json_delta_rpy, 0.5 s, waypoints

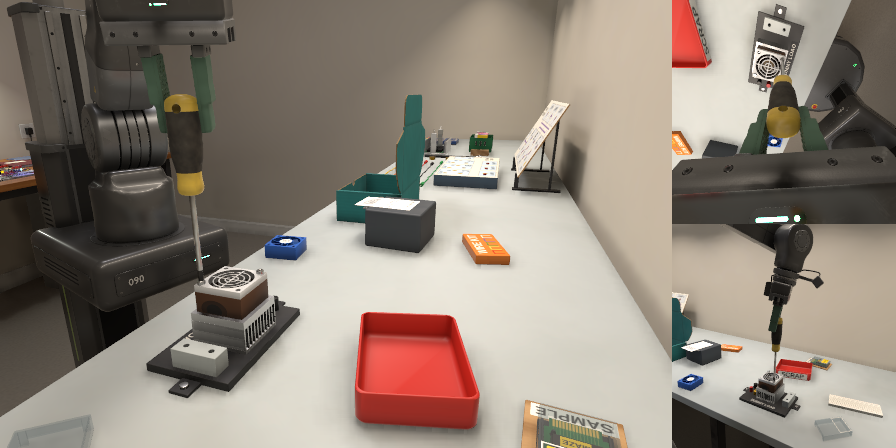R 444 -119 1064, -12 14 -98, -78 -63 0, 31. Camera 853 -383 1089, -60 75 -29, 78 62 -1

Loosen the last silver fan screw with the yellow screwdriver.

{"arm": {"position": {"x": -2.2, "y": -2.5, "z": -4.2}, "rotation": {"roll": 0.3, "pitch": -0.2, "yaw": 27.9}, "grip": 0.20}}
